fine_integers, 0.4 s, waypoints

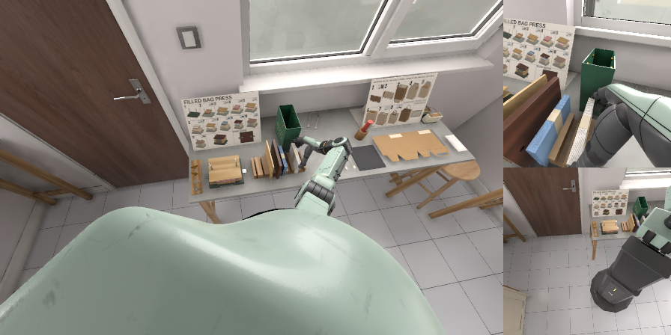R 693 157 822, -34 33 -88, 76 65 -5, 115, tips 20 -20 143, 28 139 142, 5 128 147, -16 128 145. Base. Head 34 60. Camera 86 38 1661, 42 28 -86, 56 -83 0
69349,15723,82219,-11283,-24141,-2165,11520,1992,-1964,14281,2845,13862,14179,519,12752,14703,-1574,12761,14485,0,0,0,5996,10423

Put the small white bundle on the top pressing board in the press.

69271,15777,89125,-11277,-24125,-2176,11520,1894,-1464,14381,2645,12362,14779,523,12709,14710,-1580,12755,14490,0,-3,-5,5990,10423
